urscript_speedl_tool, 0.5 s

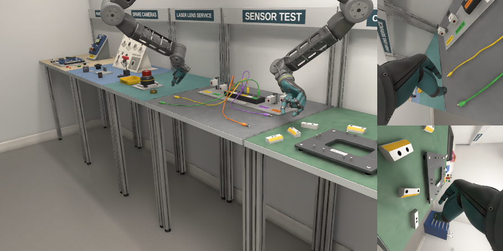R 352 442 1318, -50 59 -63, 78 0 -62, 15, tips 15 26 124, 15 68 125, 7 43 74, -10 40 66. L -92 432 1873, -47 84 27, -50 0 -87, 15, tips 16 -26 124, 15 -68 125, 7 -43 74, -10 -40 66. Base. Camera 539, -2 34 94, 100 6 0

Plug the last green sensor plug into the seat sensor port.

speedl(in_tool([0.000, 0.000, 0.000, 0.00, 0.00, 0.00]), a=5) # right
rq_move(215) # right
set_thumb([0.000, 0.000, 0.000]) # right
set_index([0.000, 0.000, 0.000]) # right
set_middle([0.000, 0.000, 0.000]) # right
set_ring([0.000, 0.000, 0.000]) # right
speedl(in_tool([-0.001, 0.080, 0.157, 0.10, -0.63, 0.10]), a=5) # left
rq_move(216) # left
set_thumb([0.000, 0.000, 0.000]) # left
set_index([0.000, 0.000, 0.000]) # left
set_middle([0.000, 0.000, 0.000]) # left
set_ring([0.000, 0.000, 0.000]) # left
set_base([0.000, 0.000, 0.000])
